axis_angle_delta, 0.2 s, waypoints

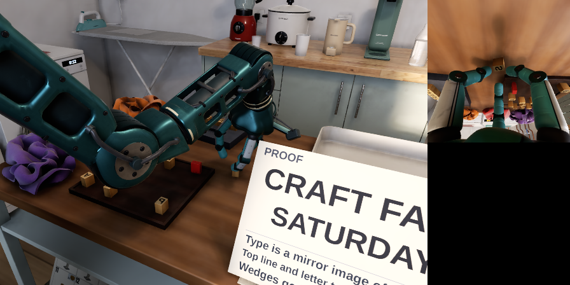R 564 -128 44, -2 31 -95, -90 42 15, 33, tips 0 -25 153, 21 12 153, -21 12 152. Base. Camera 1 -355 406, 79 39 -47, 45 -89 2

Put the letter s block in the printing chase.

position: 0.0 0.0 -1.2; rotation: -0.01 -0.97 -0.23 0.1; thumb: 0.0 -0.1 0.0; index: 0.0 0.0 0.0; middle: 0.0 0.0 0.0
base: 0.0 0.0 0.0
